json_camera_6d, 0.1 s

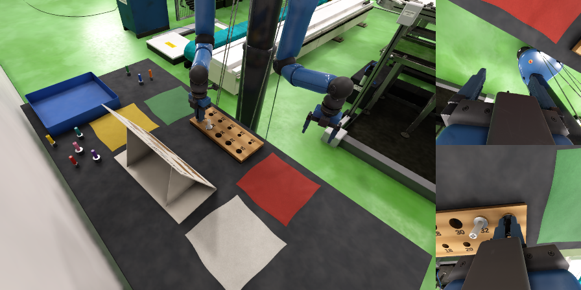R -85 -133 1093, -4 66 75, -75 -51 42, 14. L 405 -44 943, -3 66 75, -86 -41 32, 94. Base. Camera 786, 3 -66 -75
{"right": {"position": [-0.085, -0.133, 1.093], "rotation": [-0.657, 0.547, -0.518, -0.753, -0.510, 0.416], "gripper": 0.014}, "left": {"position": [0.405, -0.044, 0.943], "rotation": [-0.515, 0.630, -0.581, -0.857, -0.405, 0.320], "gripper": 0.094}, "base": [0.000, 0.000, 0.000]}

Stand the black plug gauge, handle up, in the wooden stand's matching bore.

{"right": {"position": [-0.085, -0.133, 1.093], "rotation": [-0.657, 0.546, -0.519, -0.753, -0.510, 0.416], "gripper": 0.036}, "left": {"position": [0.405, -0.044, 0.943], "rotation": [-0.515, 0.630, -0.581, -0.857, -0.405, 0.319], "gripper": 0.094}, "base": [0.000, 0.000, 0.000]}
